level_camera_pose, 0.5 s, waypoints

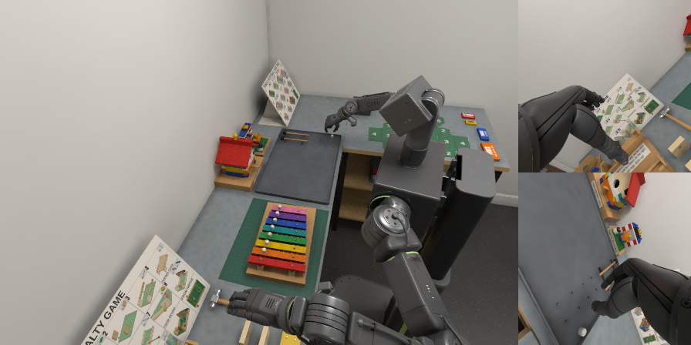R 324 946 1402, 5 93 35, -100 5 1, 14, tips 13 21 104, 13 58 105, 5 37 62, -8 34 56, -18 33 50. L -52 665 309, -31 94 16, 84 35 -43, 81, tips 13 10 103, 18 -89 104, 3 -90 105, -11 -90 102, -24 -88 86. Base. Camera 1845, -4 66 75, 100 7 0
R581737601505593535400505501014t500500500i500500500m500500500r500500500l500500500 L487666327469594516584535457081t500500500i500500500m500500500r500500500l500500500 B500500500

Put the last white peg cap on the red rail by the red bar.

R590748626515585550404500529014t500500501m500499500r500499500
